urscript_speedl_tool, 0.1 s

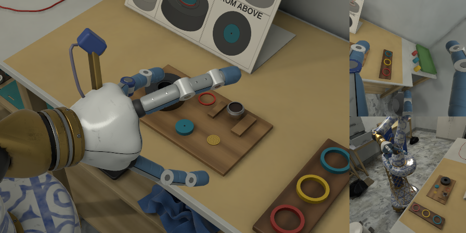R 10 441 420, 81 30 50, 55 -8 -83, 142, tips 0 -81 147, 70 40 147, -70 40 147. Base. Camera 840, -1 73 68, 100 2 0

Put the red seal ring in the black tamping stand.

speedl(in_tool([-0.018, -0.125, 0.123, 0.24, -0.22, -0.29]), a=5)
rq_move(31)
set_thumb([0.000, 0.028, 0.001])
set_index([-0.028, -0.014, 0.001])
set_middle([0.028, -0.014, 0.001])
set_base([0.000, 0.000, 0.00])
